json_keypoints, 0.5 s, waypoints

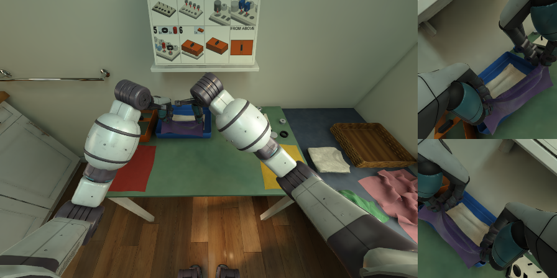R 697 48 187, -1 -1 -100, 98 20 -1, 0, tips 21 39 152, 29 57 153, 7 59 152. L 698 206 168, -1 0 -100, -98 20 1, 0, tips 24 -55 150, 30 -76 153, 6 -70 153. Base. Head 0 52. Camera 170 0 693, 61 0 -79, 0 -100 0
{"right": {"points": [697.9, 49.4, 307.4, 687.2, 46.4, 187.5, 706.8, 50.4, 187.3], "thumb": [21.2, 38.5, 152.3], "index": [29.4, 56.9, 152.9], "middle": [6.8, 59.4, 152.1]}, "left": {"points": [699.4, 205.9, 288.3, 688.4, 208.0, 168.4, 708.0, 204.0, 168.2], "thumb": [23.8, -54.5, 149.7], "index": [30.1, -75.6, 153.3], "middle": [6.1, -69.5, 153.4]}, "base": [0.0, 0.0, 0.000], "head": [-0.002, 0.909]}

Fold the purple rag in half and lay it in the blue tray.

{"right": {"points": [734.6, 44.3, 287.4, 723.6, 42.1, 167.5, 743.3, 45.9, 167.3], "thumb": [24.4, 61.7, 144.4], "index": [28.6, 44.0, 147.2], "middle": [6.2, 56.9, 150.3]}, "left": {"points": [735.0, 201.0, 252.8, 725.7, 202.0, 132.7, 745.3, 198.3, 132.8], "thumb": [24.1, -68.2, 144.0], "index": [29.6, -64.4, 149.4], "middle": [6.4, -62.8, 150.3]}, "base": [0.9, -0.4, 0.000], "head": [0.004, 0.900]}
